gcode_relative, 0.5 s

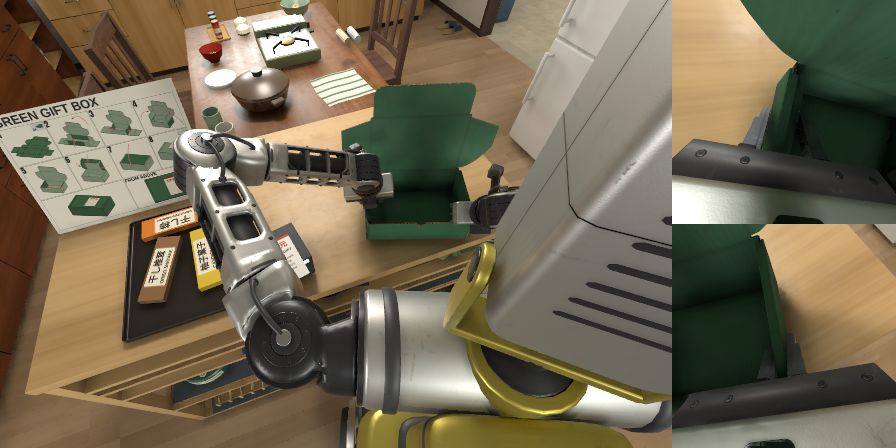R 438 -99 35, 57 3 -82, 5 -100 0, 9. L 485 128 33, 43 -9 -90, 6 -99 13, 38. Base. Camera -43 149 662, 58 8 -81, 7 -100 -5

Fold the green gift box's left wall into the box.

T1 G91 G1 X0.0 Y0.0 Z0.0 A0.0 B0.0 C0.0 S0.0
T2 G91 G1 X-1.2 Y10.8 Z-3.9 A5.3 B0.4 C-0.1 S12.9
